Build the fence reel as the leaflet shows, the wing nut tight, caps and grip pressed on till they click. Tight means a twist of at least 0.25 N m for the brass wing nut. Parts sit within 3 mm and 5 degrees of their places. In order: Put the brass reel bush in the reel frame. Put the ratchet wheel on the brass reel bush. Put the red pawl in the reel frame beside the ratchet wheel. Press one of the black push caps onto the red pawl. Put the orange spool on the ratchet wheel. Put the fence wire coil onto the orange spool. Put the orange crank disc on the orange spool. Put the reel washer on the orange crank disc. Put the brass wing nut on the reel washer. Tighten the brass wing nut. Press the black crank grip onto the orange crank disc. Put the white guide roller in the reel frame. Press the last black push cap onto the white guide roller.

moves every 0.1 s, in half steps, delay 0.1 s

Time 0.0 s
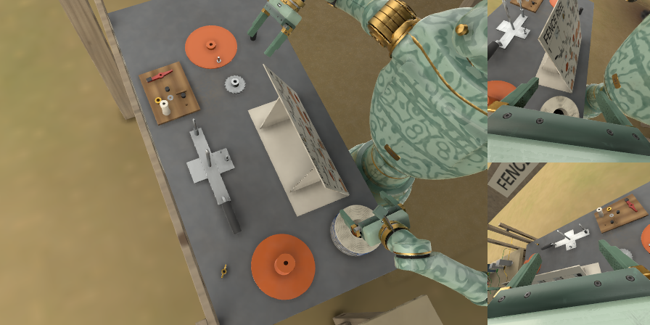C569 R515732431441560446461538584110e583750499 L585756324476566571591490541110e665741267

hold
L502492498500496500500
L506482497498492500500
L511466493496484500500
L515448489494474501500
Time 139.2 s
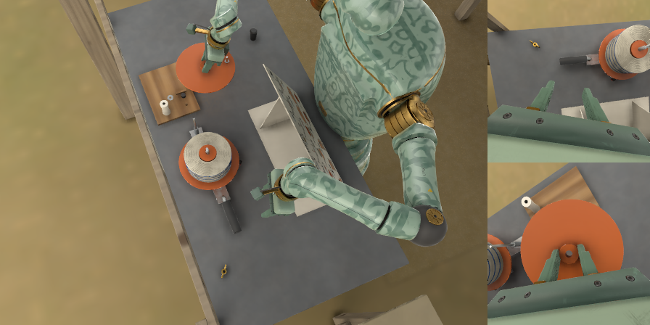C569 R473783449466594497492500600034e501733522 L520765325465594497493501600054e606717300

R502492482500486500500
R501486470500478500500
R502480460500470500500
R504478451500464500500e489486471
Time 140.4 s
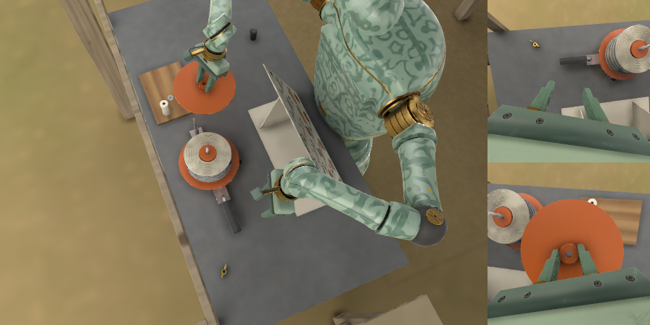C569 R473773422475594477432500574034e495728506 L520765325465594497493501600054e606717300

R504482437500462502500
R506482435500462502500
R506484435498460500500
R506488435498460500500
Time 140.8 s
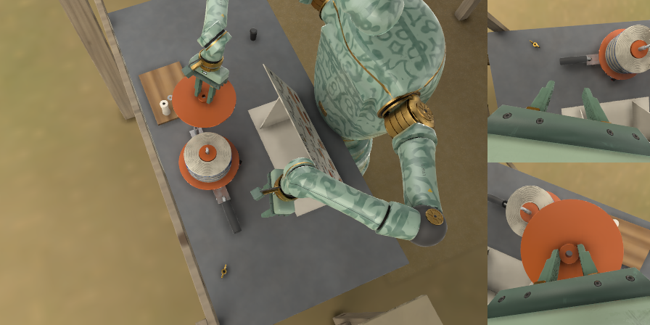C569 R474769407483594471413500548034e493726493 L520765325465594497493501600054e606717300

R508492433500460500500
R508494429500462502500
R508498429500462502500
R510506429500462500500
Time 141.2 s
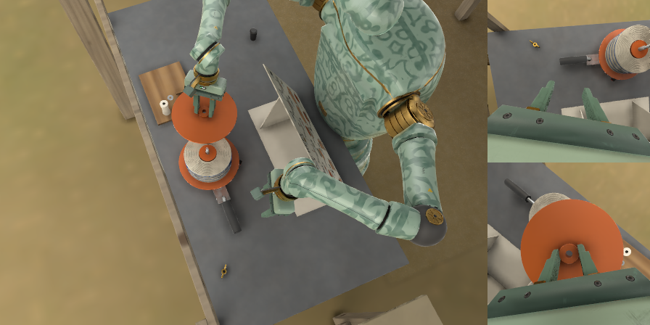C569 R475768394492594467403500525034e493726482 L520765325465594497493501600054e606717300

R510512429498462500500
R508520431498462500500
R508524437500466502500
R508524453500474502500
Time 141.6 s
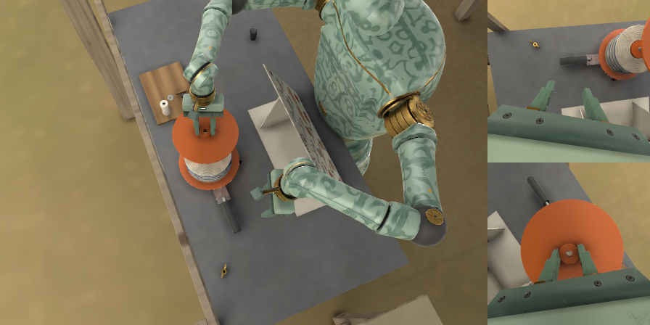C569 R477771377503594466400501493034e497728463 L520765325465594497493501600054e606717300

R505518471498482502500
R501508488
R502500498500498500500
hold
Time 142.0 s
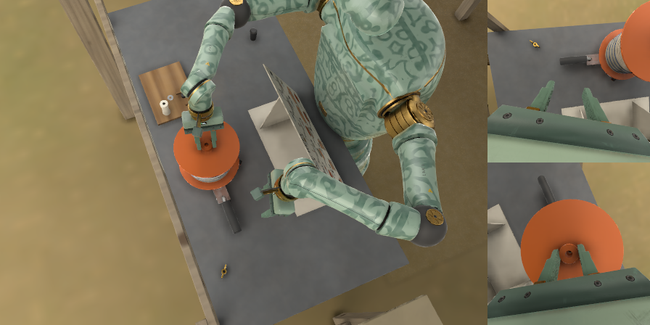C569 R478775372506594466402500482034e498729458 L520765325465594497493501600054e606717300

R500498502
hold
hold
hold
R502500500
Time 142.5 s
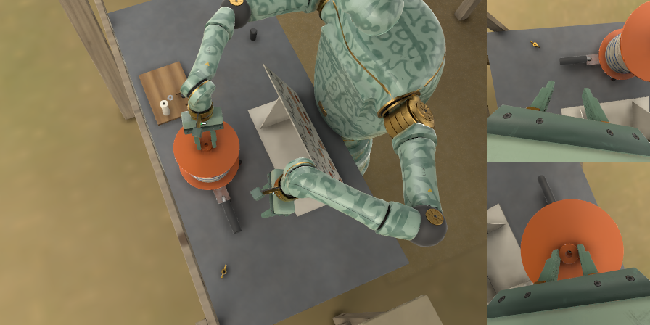C569 R478775372506594466402500482034e498729458 L520765325465594497493501600054e606717300

R500502500
R500506502502500498500
R500508502
R502510500
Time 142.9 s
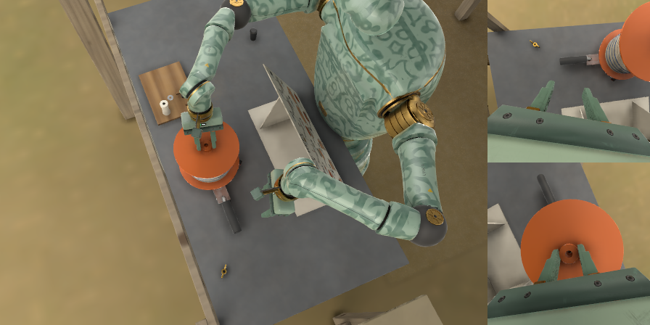C569 R477776372507594467402501482034e499730457 L520765325465594497493501600054e606717300

R502510500502500500500
R502508502
R502508502
R500508500
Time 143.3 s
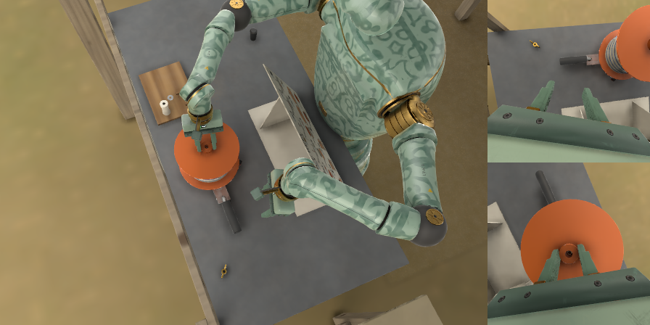C569 R478778372507595468402502482034e499731457 L520765325465594497493501600054e606717300

R500508500
R502508500
R502510502
R500510502
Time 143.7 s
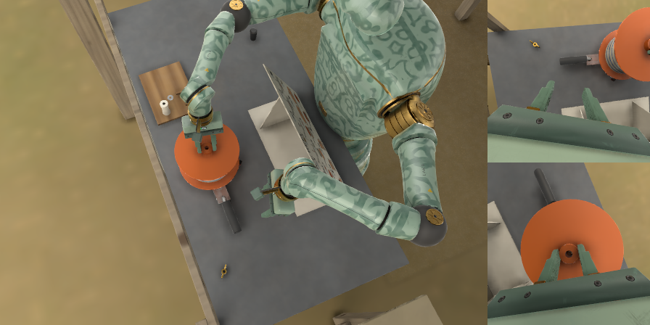C569 R478781372507594468402501482034e499732457 L520765325465594497493501600054e606717300

R500510502
R502510500
R502508500
R502508500
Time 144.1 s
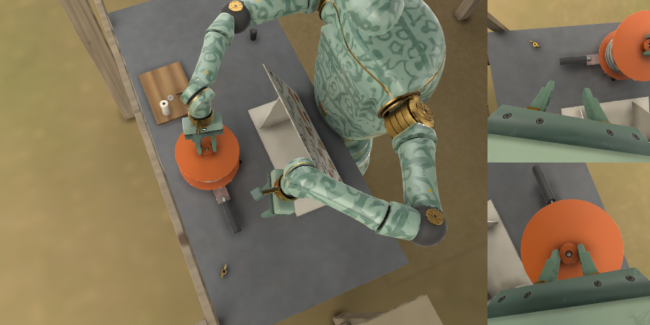C569 R478783372507595468402502482034e498733457 L520765325465594497493501600054e606717300

R500510500
R500510500
R502510500
R502510500
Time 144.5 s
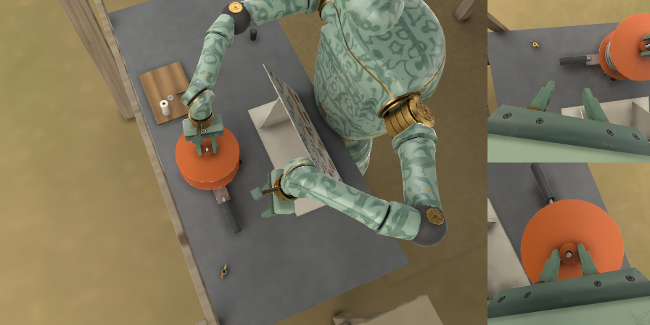C569 R478786372507595468402501482034e498735457 L520765325465594497493501600054e606717300

R502510500500500498500
R500508500
R502508500
R502510500
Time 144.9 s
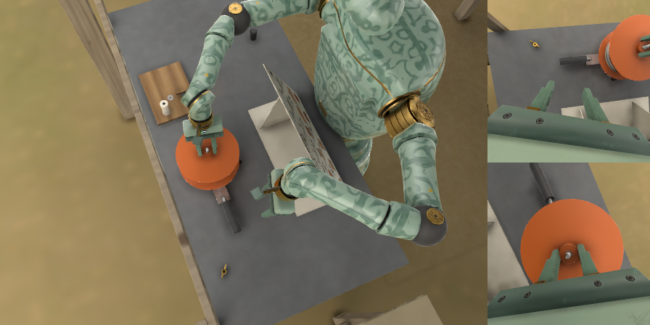C569 R478787372507594468402502482034e498736457 L520765325465594497493501600054e606717300

R500498500
hold
hold
hold
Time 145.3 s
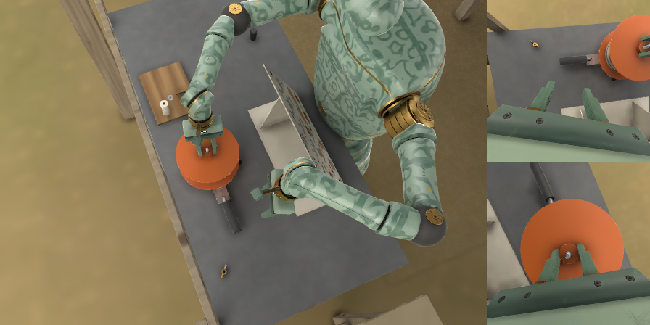C569 R478787372508594468402502482034e498736457 L520765325465594497493501600054e606717300

hold
hold
R502500500500500500511
hold
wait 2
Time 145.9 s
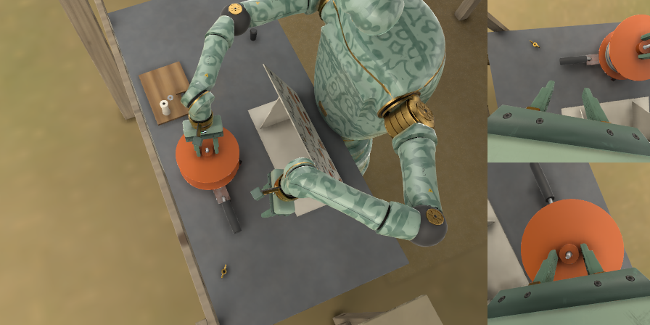C569 R478787372508594468402502482045e498736457 L520765325465594497493501600054e606717300

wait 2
R500490502
R500478502
R497462508500502502500
R493452517500506502500
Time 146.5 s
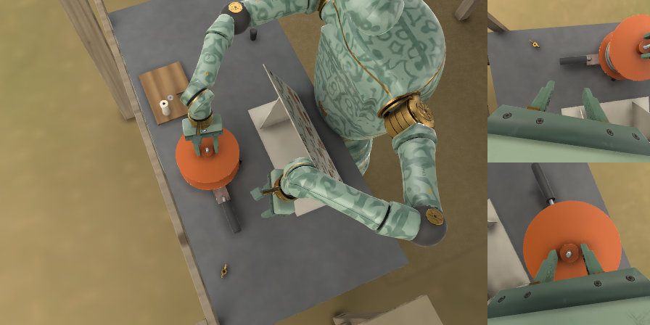C569 R478784372508594468402502482045e498735457 L520765325465594497493501600054e606717300

R483450534502512500500
R473456555504520500490
R464468573504528500500
R458484588504532502500
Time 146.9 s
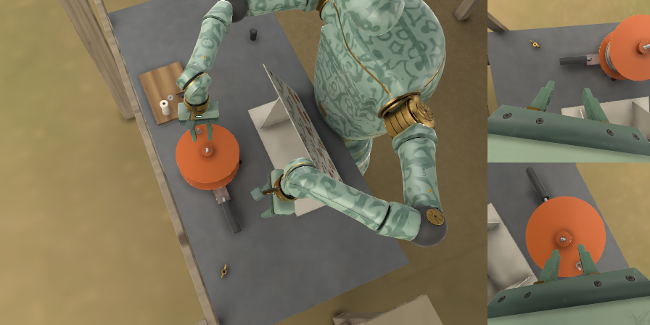C569 R472774383503595469400502497035e496728467 L520765325465594497493501600054e606717300

R456500596504532502500
R458510596504532500500
R460520594504532500500
R460530592506534499500
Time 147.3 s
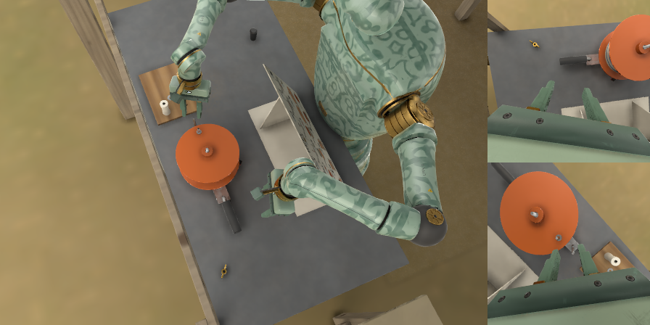C569 R463776403495596472402501520035e493728485 L520765325465594497493501600054e606717300

R460540590506532499500
R459548584504532498500
R459554578504532498500
R457560574504532500500
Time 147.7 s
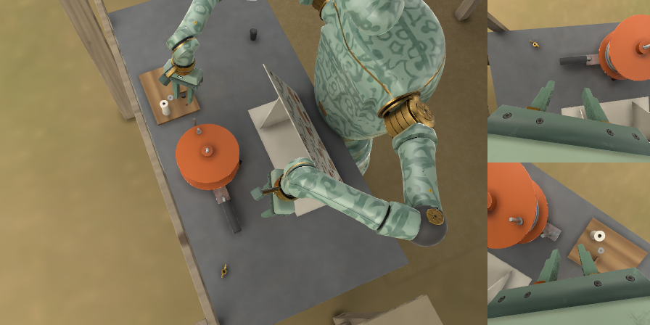C569 R455785421490597477410501543035e493732497 L520765325465594497493501600054e606717300

R454566566504530500500
R451570557504530500500
R452570543504528500500
R455566532504526500500
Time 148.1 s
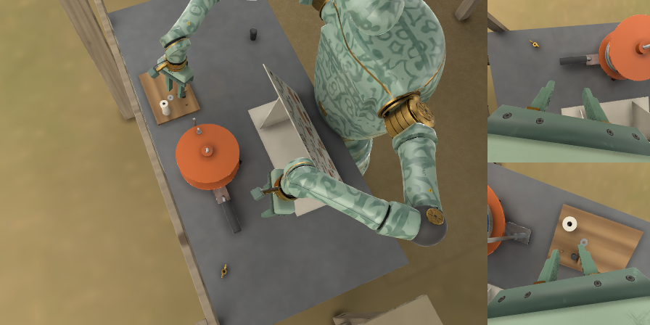C569 R445800433487598482421500562035e494739501 L520765325465594497493501600054e606717300

R464550519504520500500
R477532510502512500500
R488514503500506500500
hold
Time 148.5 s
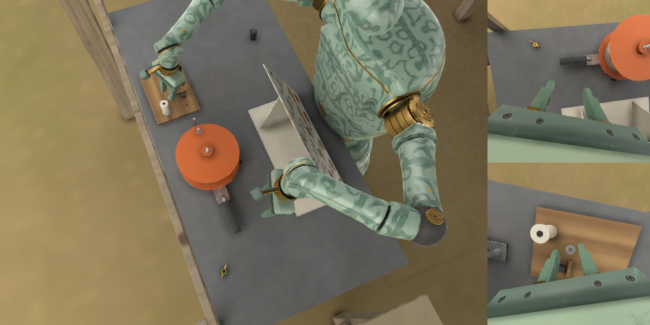C569 R439808436486598486428500570035e493743498 L520765325465594497493501600054e606717300

hold
R502498500
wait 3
R500500500
R500506500
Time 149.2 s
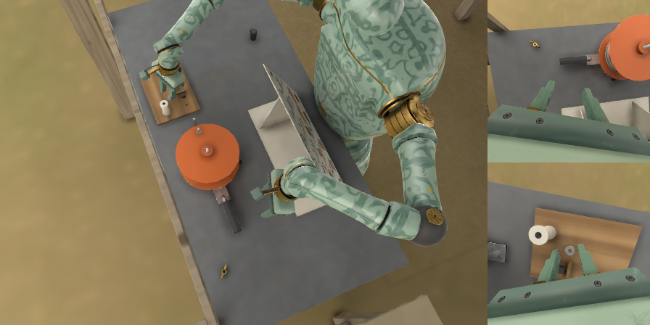C569 R439808436485598485428500570035e493743498 L520765325465594497493501600054e606717300

R502510500
R502510500
R502510502
R502510502
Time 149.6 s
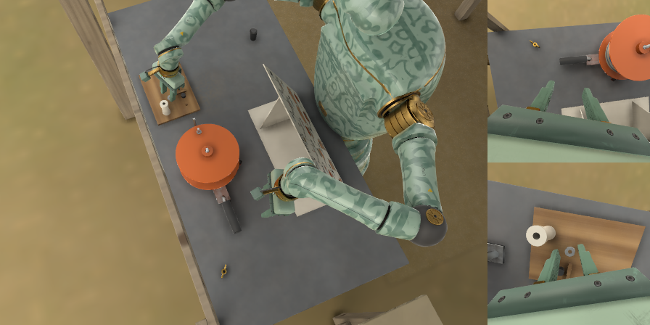C569 R439810436485598485428500570035e493744498 L520765325465594497493501600054e606717300

R500510502
R500510500
R502510500
R502510500
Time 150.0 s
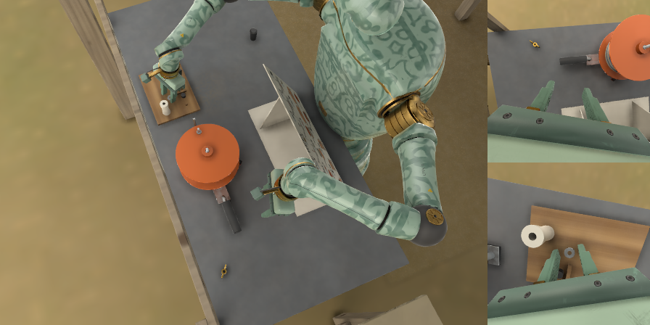C569 R439813436486598485428500570035e494746497 L520765325465594497493501600054e606717300

R500510500
R500510500
R500510500
R500498500
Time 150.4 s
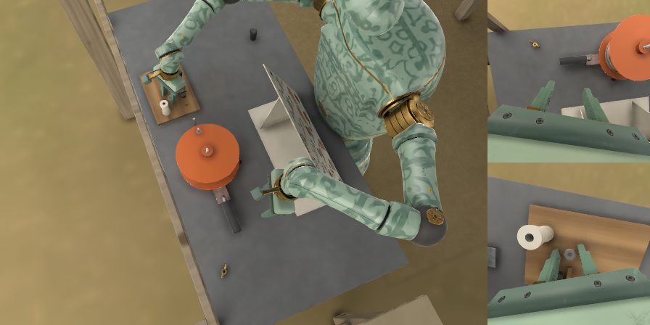C569 R439814436485598485428500570035e494747497 L520765325465594497493501600054e606717300

hold
hold
R502500502
hold
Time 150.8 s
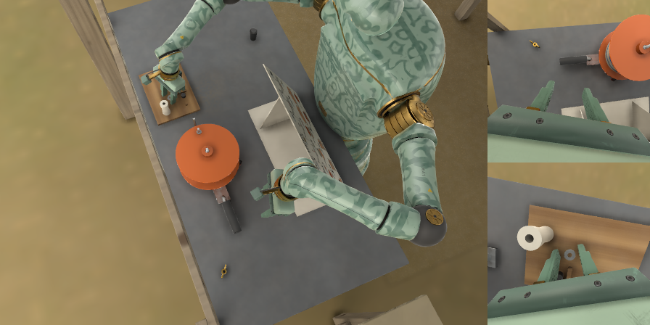C569 R439814436486598485428500570035e494747497 L520765325465594497493501600054e606717300

hold
hold
R500500502500500500465
hold
hold
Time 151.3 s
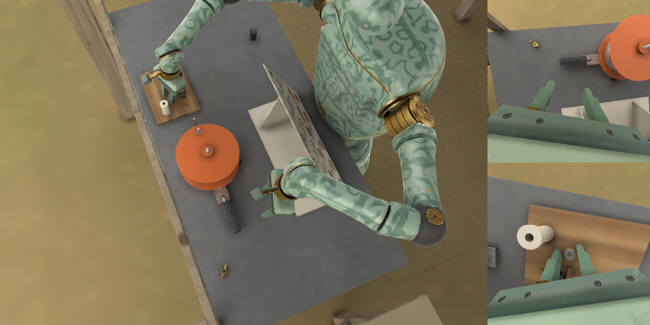C569 R439814436486598485428500570016e494747497 L520765325465594497493501600054e606717300

R502506500
hold
hold
hold
R500502500500500500535
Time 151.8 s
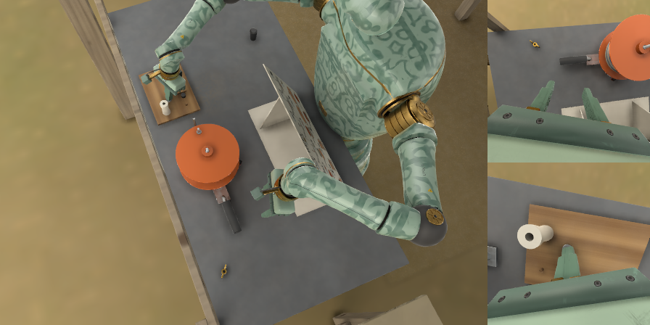C569 R439814436486598485428500570000e494747497 L520765325465594497493501600054e606717300

hold
hold
hold
R500496500
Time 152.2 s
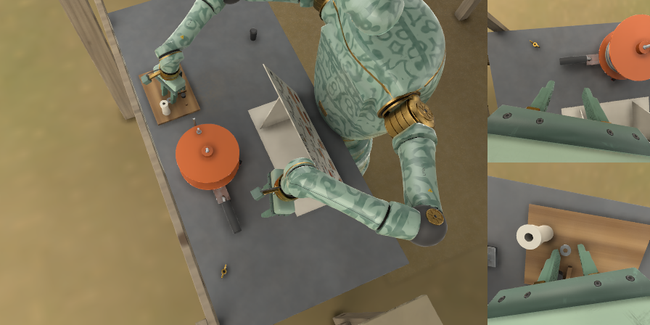C569 R439814436486598485428500570035e494747497 L520765325465594497493501600054e606717300

R500490500
R500482500
R500476500
R500474500
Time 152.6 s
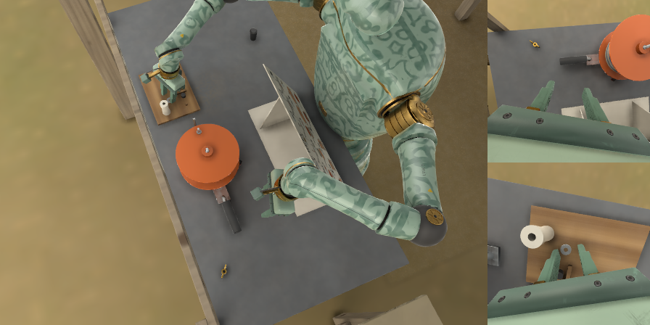C569 R439812436486598485428500570035e494746497 L520765325465594497493501600054e606717300

R500478500
R500486500
hold
hold
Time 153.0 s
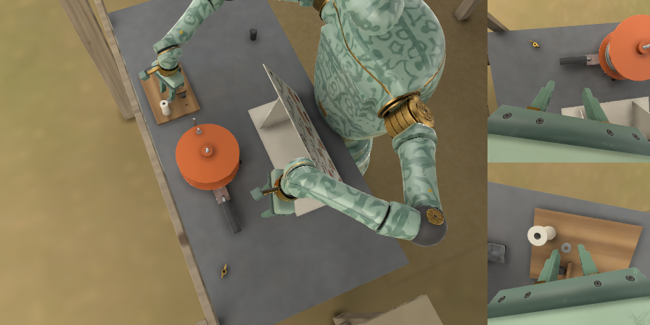C569 R439809436486598485428500570035e493744497 L520765325465594497493501600054e606717300

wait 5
R502500498
R502504496
R500506496
R500508496
R499508494
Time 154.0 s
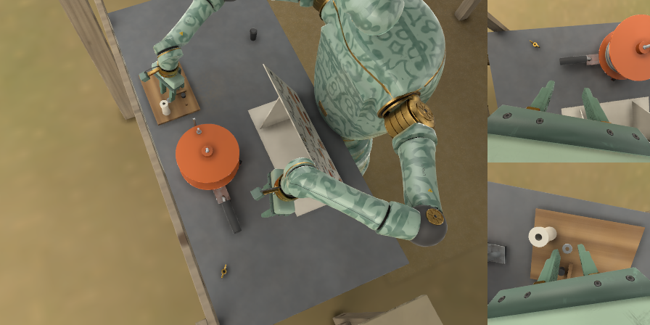C569 R439809435486598485428500570035e493744497 L520765325465594497493501600054e606717300

R499508494
R501506494
R501506494
R500508496
